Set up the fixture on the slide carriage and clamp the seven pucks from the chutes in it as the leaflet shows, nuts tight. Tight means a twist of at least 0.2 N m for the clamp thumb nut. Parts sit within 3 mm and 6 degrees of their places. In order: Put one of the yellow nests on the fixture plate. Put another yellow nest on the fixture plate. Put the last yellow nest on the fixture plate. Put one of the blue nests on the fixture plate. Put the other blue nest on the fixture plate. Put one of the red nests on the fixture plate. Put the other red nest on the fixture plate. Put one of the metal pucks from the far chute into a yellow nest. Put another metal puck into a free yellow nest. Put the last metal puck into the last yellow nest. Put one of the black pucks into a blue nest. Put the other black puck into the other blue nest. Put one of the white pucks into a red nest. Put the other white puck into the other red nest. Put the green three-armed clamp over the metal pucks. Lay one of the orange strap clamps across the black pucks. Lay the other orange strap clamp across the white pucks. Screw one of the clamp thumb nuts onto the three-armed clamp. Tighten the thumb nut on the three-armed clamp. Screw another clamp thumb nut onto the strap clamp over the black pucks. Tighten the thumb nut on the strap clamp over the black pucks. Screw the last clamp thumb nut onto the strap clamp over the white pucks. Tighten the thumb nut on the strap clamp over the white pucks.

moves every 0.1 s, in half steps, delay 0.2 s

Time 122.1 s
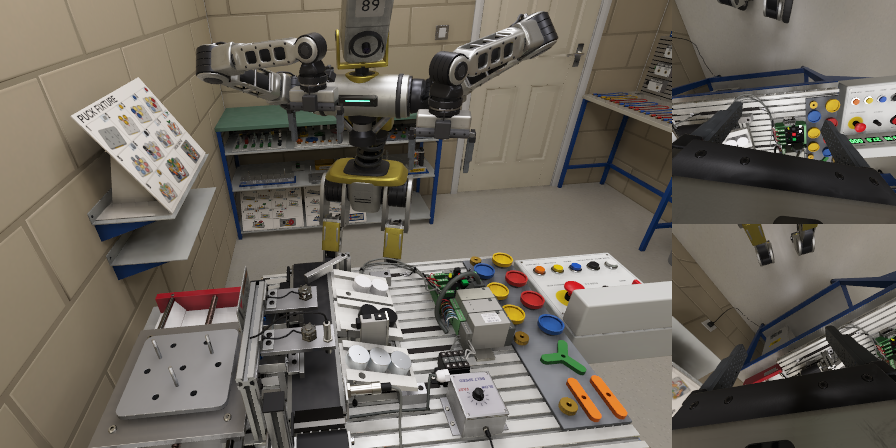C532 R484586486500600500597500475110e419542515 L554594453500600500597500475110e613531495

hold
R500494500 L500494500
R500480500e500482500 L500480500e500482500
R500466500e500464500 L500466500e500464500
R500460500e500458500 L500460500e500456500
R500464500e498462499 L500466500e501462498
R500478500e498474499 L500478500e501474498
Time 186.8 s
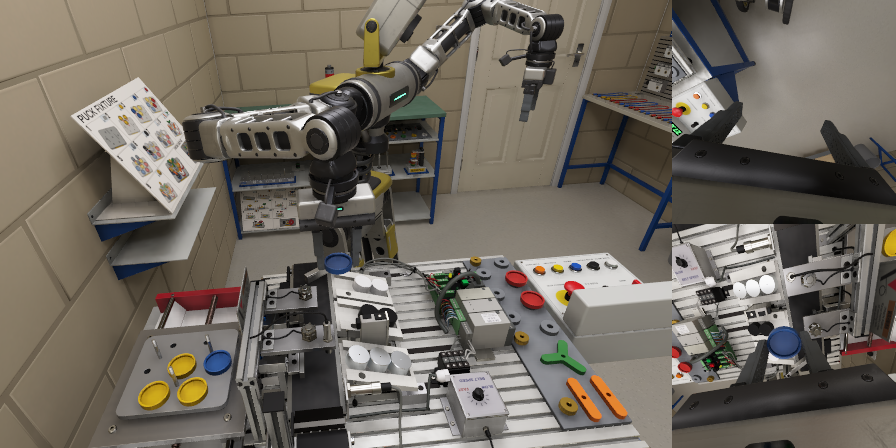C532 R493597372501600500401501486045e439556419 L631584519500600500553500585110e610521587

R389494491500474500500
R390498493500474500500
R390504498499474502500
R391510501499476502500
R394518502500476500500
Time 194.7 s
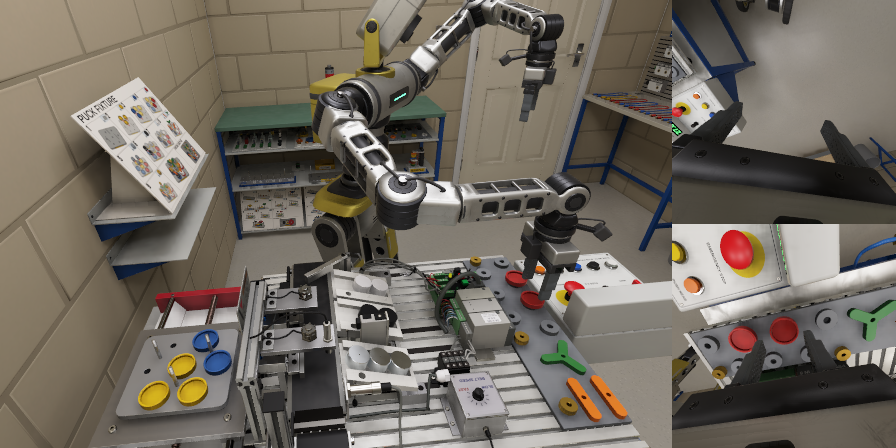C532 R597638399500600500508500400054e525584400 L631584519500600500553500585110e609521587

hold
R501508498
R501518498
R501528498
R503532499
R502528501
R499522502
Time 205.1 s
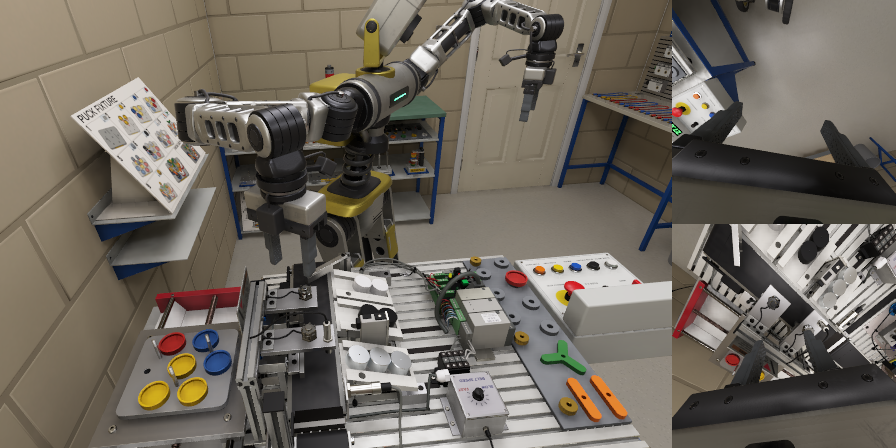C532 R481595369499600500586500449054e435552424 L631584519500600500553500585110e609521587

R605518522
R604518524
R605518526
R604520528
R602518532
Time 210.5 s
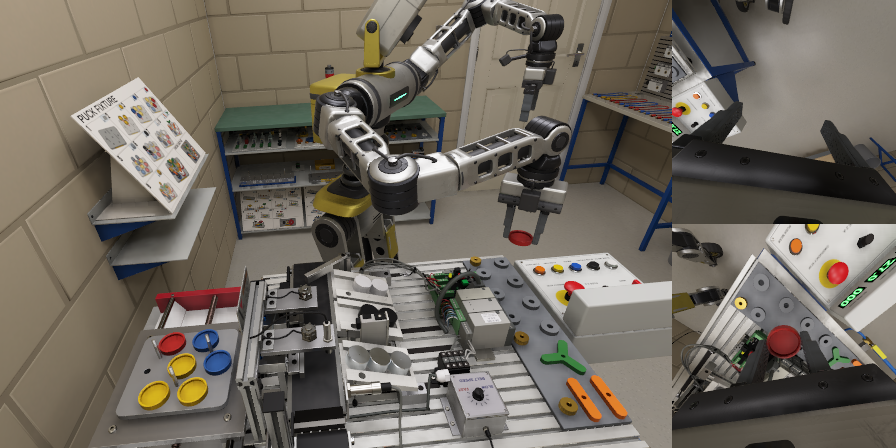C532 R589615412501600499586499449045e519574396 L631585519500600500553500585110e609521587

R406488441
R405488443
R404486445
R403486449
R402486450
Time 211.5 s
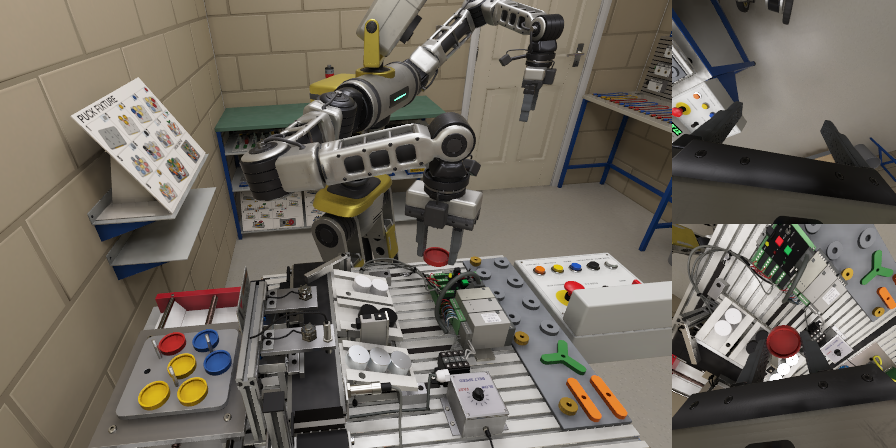C532 R536605384500600500586499449045e467565397 L631584519500600500553500585110e609521587

R396482472
R395480474e435486553
R392480475e444494551
R393482477e451494550
R393482477e459484549
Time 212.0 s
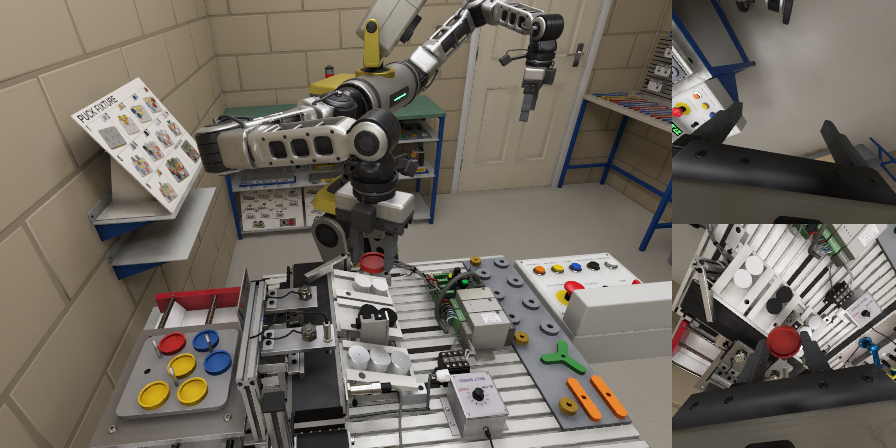C532 R508599375500600500586499449045e446559411 L631584519500600500553500585110e609521587

R393484477e461474552
R392486479e469464550
R392490479e476464546
R392492479
R392500481
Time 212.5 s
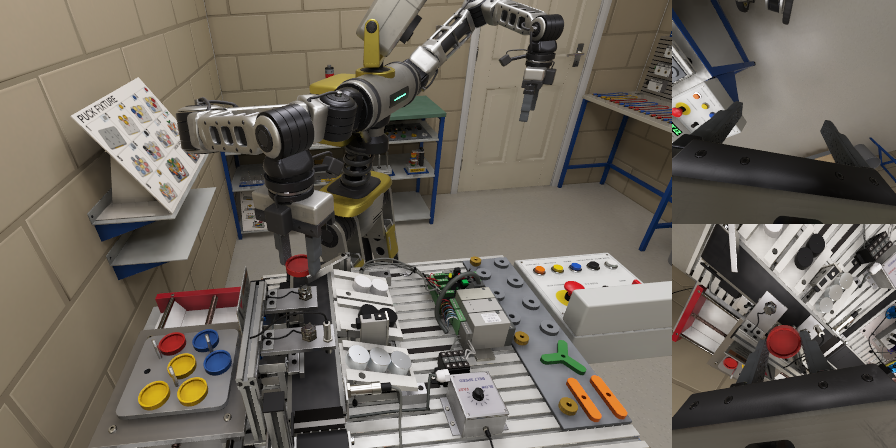C532 R478595369500600500586500449045e435554425 L631585519500600500553500585110e609521587

R392508481
R392516479
R395524478
R398534477
R400542478
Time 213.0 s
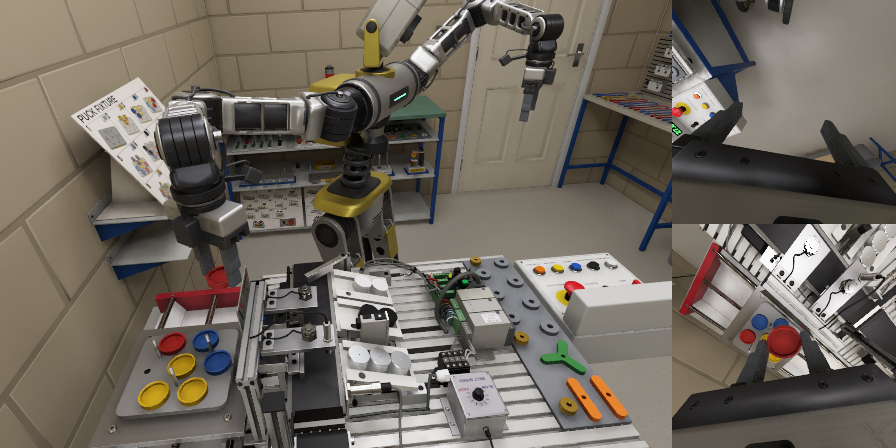C532 R448596363501600500586500449045e431551433 L631584519500600500553500585110e609521587

R405550476e507526477
R411558477
R427576480
R443588486
R467590491
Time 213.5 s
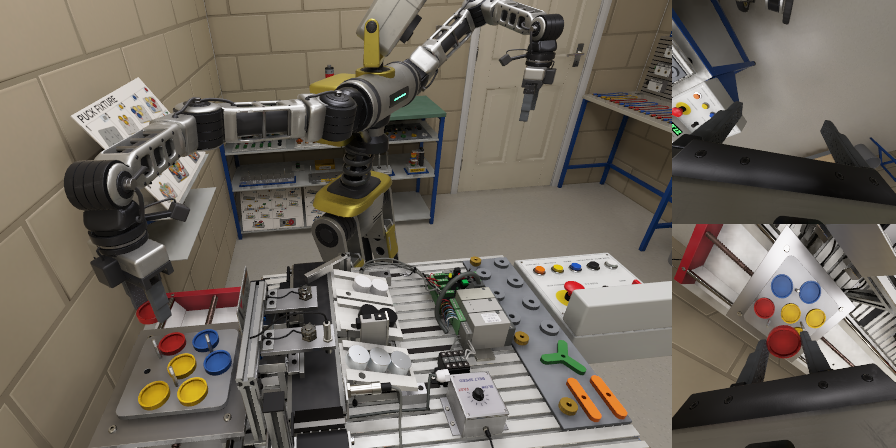C532 R423606358501600500586499449045e432556428 L631584519500600500553500585110e609521587

R486584493
R497562496
R501538498
R501518498
R500504500
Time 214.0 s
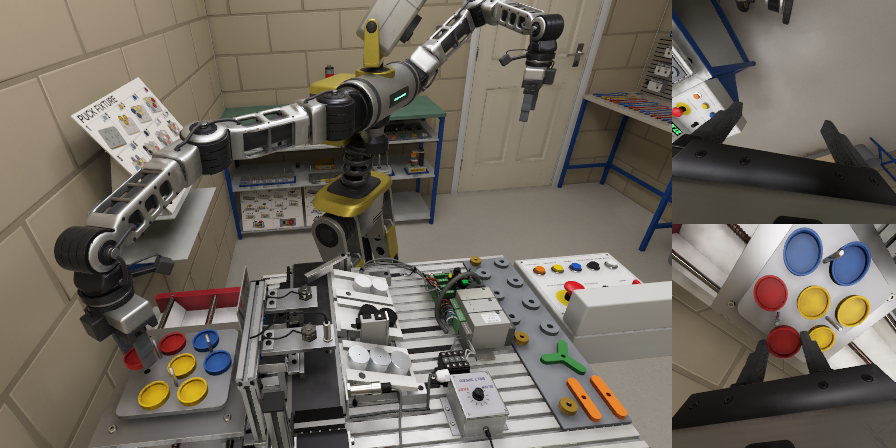C532 R412630355500600500586500449045e435564423 L631584519500600500553500585110e609521587

hold
hold
hold
R503508499
R503516499
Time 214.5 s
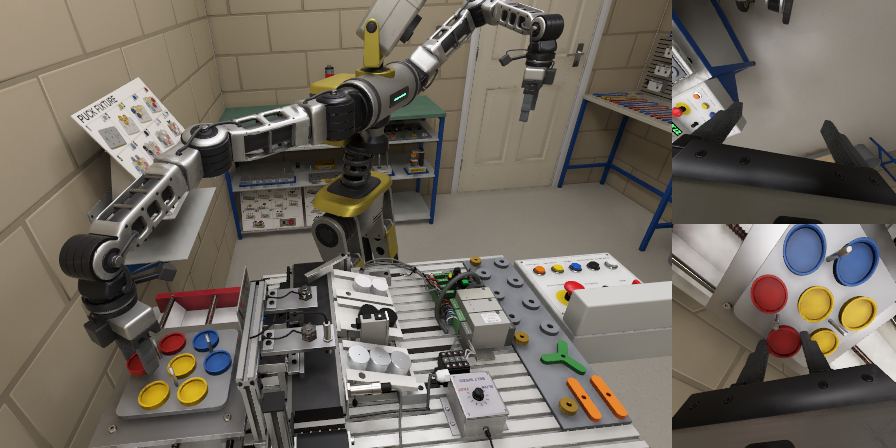C532 R412632355500600500586500449045e435565423 L631584519500600500553500585110e609521587

R503518499
R500516500
R500514500
R502514501
hold
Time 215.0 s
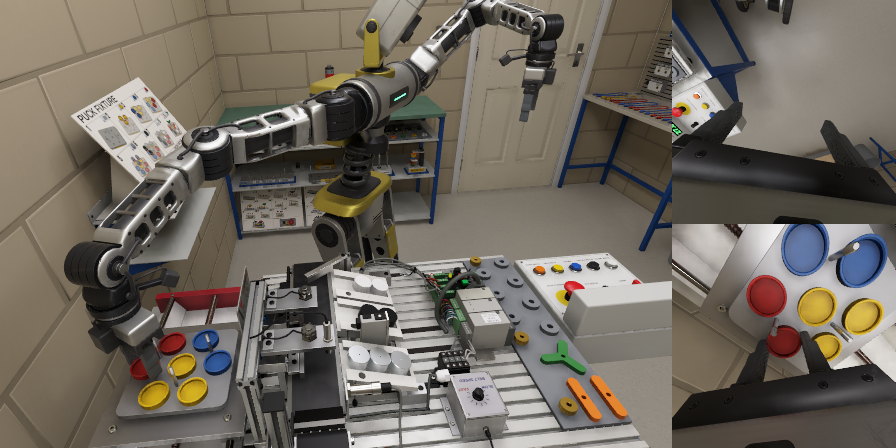C532 R413636355500600500586500449045e436567422 L631584519500600500553500585110e609521587

hold
R500504500
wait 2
R500504500500498500510
R500504500500498500504
hold
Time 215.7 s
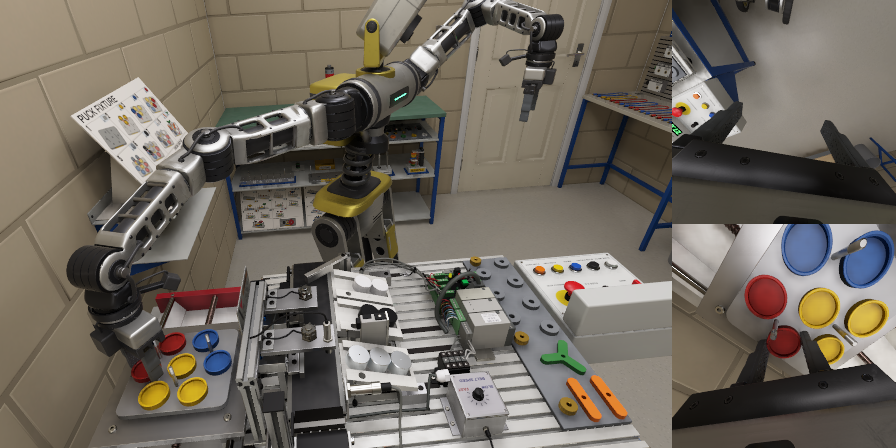C532 R413637355500600500586500449045e436567422 L631585519500600500553500585110e609521587

hold
hold
hold
hold
hold
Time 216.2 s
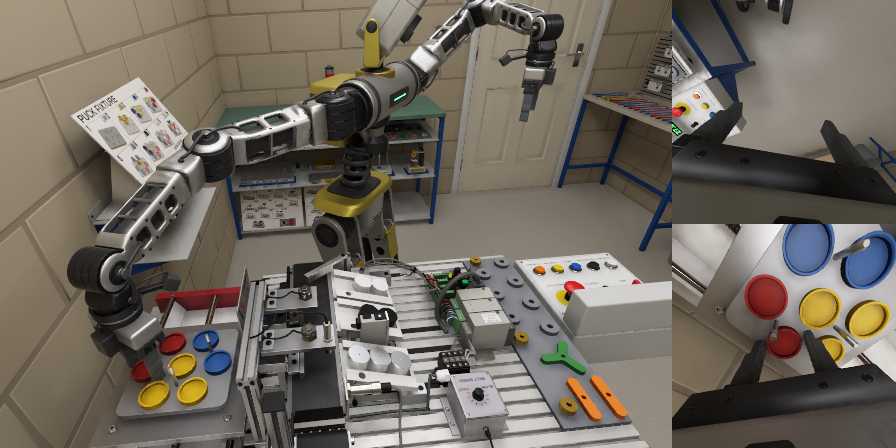C532 R413638355500600500586500450052e436567422 L631584519500600500553500585110e609521587

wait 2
R500488500
R500472500
R500448500e493484505
R500426500500502500500e494480508
R506410501
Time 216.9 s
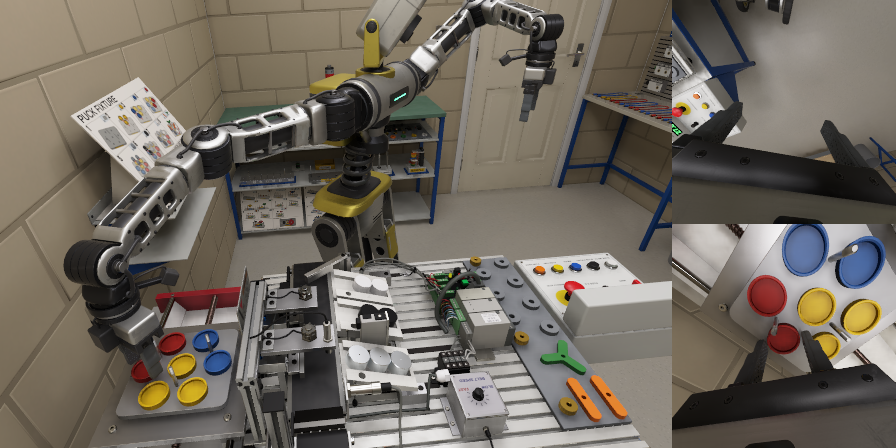C532 R413635355500600500587500450049e435566423 L631584519500600500553500585110e609521587

R520402501500504500497
R542410500502512501500
R566422501502518501500
R586438502501522498500
R594452503501524498500
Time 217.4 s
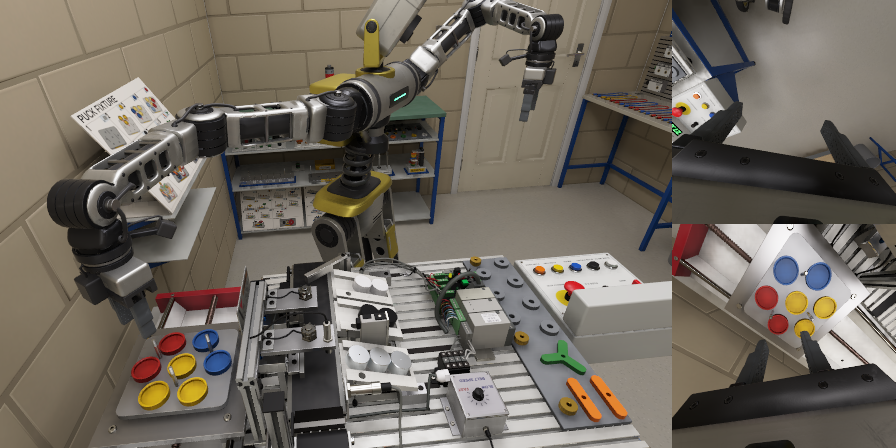C532 R419609355499600500583500444046e434557426 L631584519500600500553500585110e609521587

R600460504500524500500e501490498
R603464503500526500500
R604472501501526498500
R606480502501526498500
R608486501501526498500
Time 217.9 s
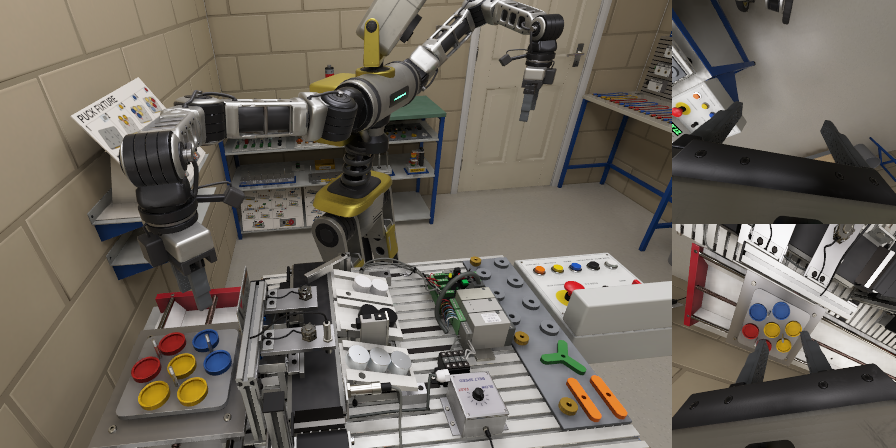C532 R446597356499600500568500427046e434552427 L631584519500600500553500585110e609521587

R606490502501526498500e522508468
R606496502500526500500e527512462
R608500501500524500500e530516461
R608504501500524500500
R606508500500526500500
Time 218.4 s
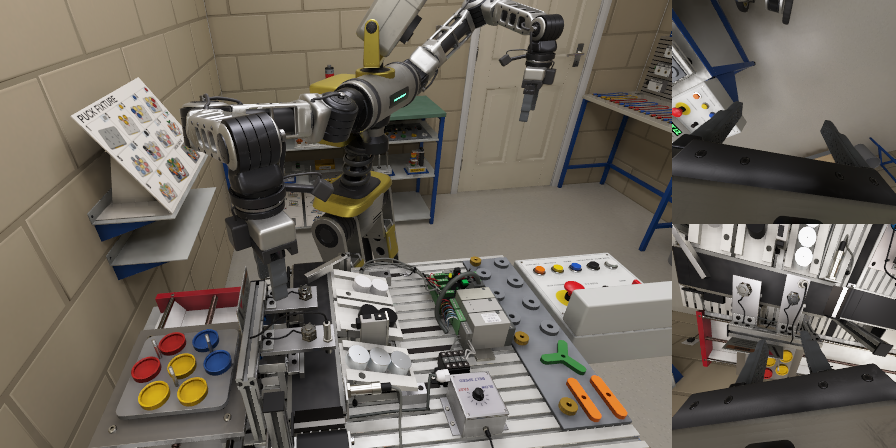C532 R475594357499600500548500412046e439552419 L631584519500600500553500585110e609521587

R606516502499526502500
R604520501498526504500
R602524500497526505500
R599532501497526505500
R590548501497524510500
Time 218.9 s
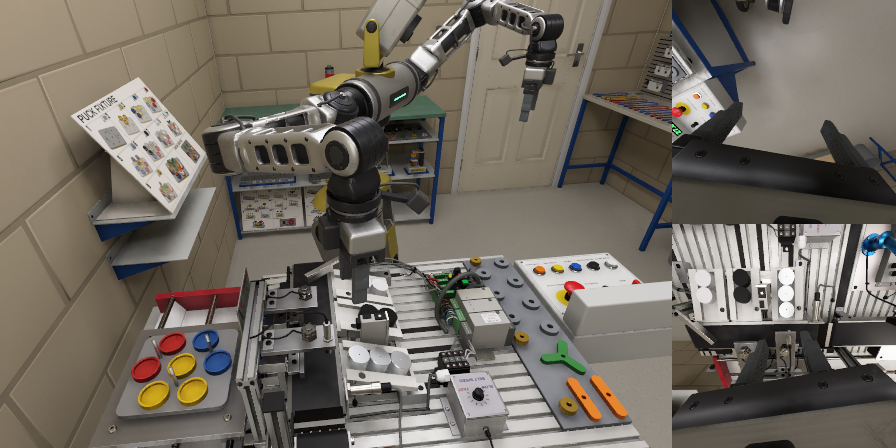C532 R504597357497600500526500403046e452558406 L631584519500600500553500585110e609521587

R576564503498520514500
R548582501497512521500
R522594500498506523500
R504594500498502523500
R496582500497500521500
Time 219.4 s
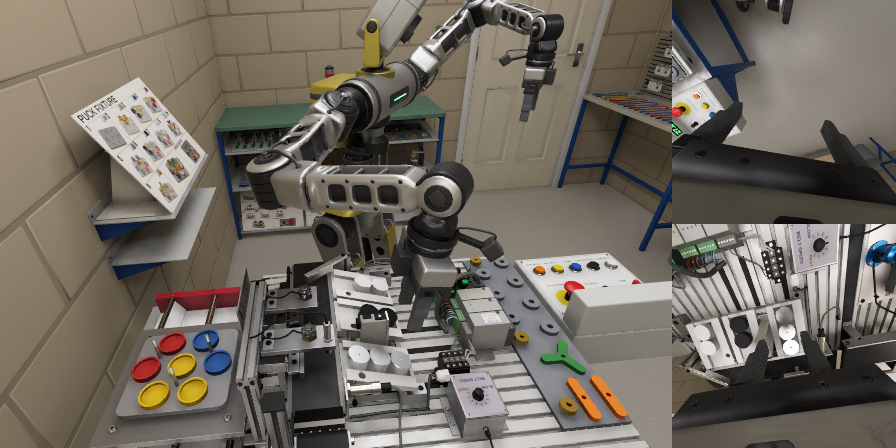C532 R523615357482598499509500400046e471570396 L631584519500600500553500585110e609521587

R496556500498500514500
R498534499500500509500
R498516499500500504500
hold
hold
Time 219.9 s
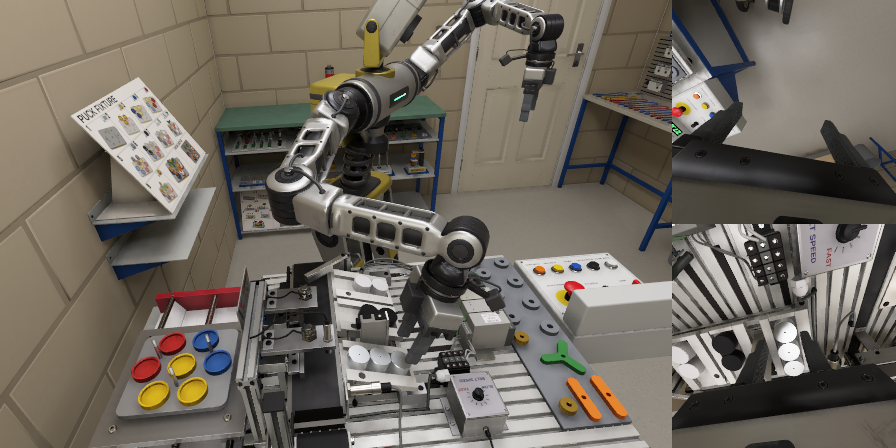C532 R523631357468595498508500400046e478576395 L631584519500600500553500585110e609521587

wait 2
R498508499
R495518497
R490526497
R488530497
R489528499
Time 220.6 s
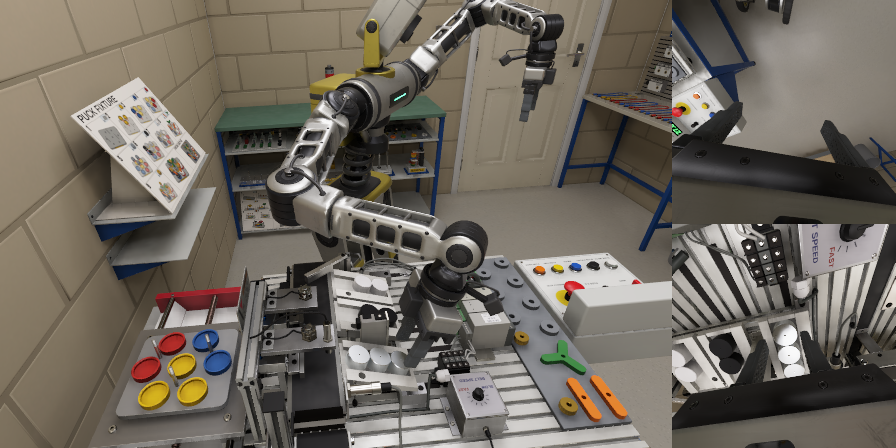C532 R522633357468595498508500400046e478577395 L631584519500600500553500585110e609521587

R494520499
R496510500
hold
R500500500
R502500501500500500483
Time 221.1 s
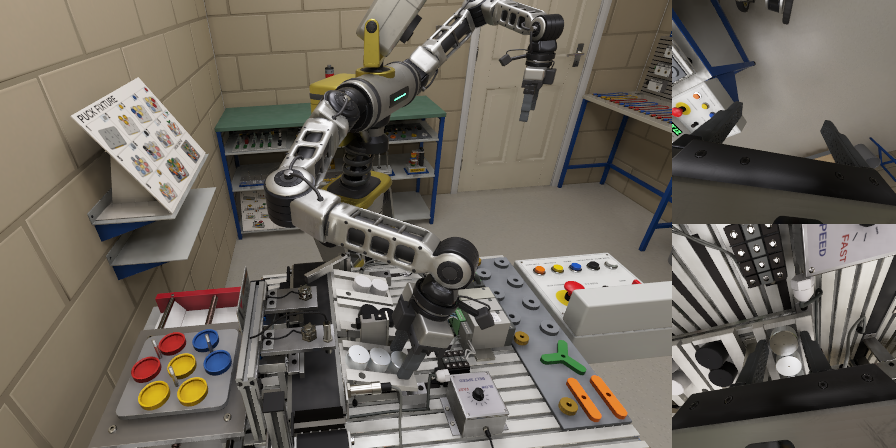C532 R520639357468595498508500400046e476578395 L631584519500600500553500585110e609521587

hold
hold
hold
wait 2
R504488500
R509472500
